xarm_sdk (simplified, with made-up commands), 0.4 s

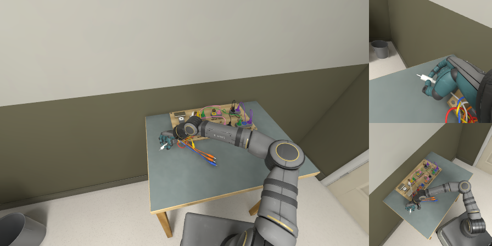R 431 332 52, -32 25 -91, 63 78 -1, 2, tips 14 28 90, 15 47 92, 5 38 52. Base. Camera 20 170 654, 69 10 -71, 15 -99 0
arm.set_servo_cartesian([431.3, 331.8, 52.3, -179.6, -24.1, 140.9])
arm.set_gripper_position(20)
arm.move_thumb(14.4, 27.8, 90.2)
arm.move_index(15.4, 47.0, 91.8)
arm.move_middle(5.3, 37.5, 52.5)
base.move(0.0, 0.0, 0.0)

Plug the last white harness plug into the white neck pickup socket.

arm.set_servo_cartesian([518.8, 376.7, 105.8, -180.2, 6.7, 140.4])
arm.set_gripper_position(0)
arm.move_thumb(15.4, 36.8, 86.2)
arm.move_index(17.4, 37.5, 86.3)
arm.move_middle(5.2, 37.0, 53.1)
base.move(0.0, 0.1, 0.0)
